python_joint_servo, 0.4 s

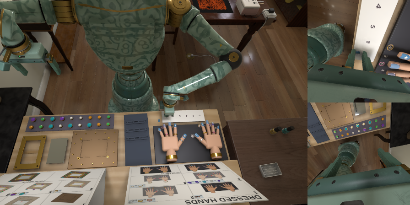R joints 123 68 -86 124 -116 136 -171, 357 -295 1142, -1 1 -100, 1 -100 -1, 110. L joints 83 49 -108 117 89 -82 6, 382 211 802, 0 0 -100, 100 -2 0, 21. Torso joints 315. Base. Camera 784 75 1682, -47 7 -88, 5 100 5
right.servo_j([2.145, 1.184, -1.501, 2.164, -2.027, 2.365, -2.988])
right.gripper.move(0.110)
left.servo_j([1.441, 0.854, -1.889, 2.045, 1.561, -1.428, 0.111])
left.gripper.move(0.021)
torso.move(0.315)
base.move(0.000, 0.000, 0.000)

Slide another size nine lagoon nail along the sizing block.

left.servo_j([1.441, 0.859, -1.888, 2.043, 1.562, -1.426, 0.077])
left.gripper.move(0.027)
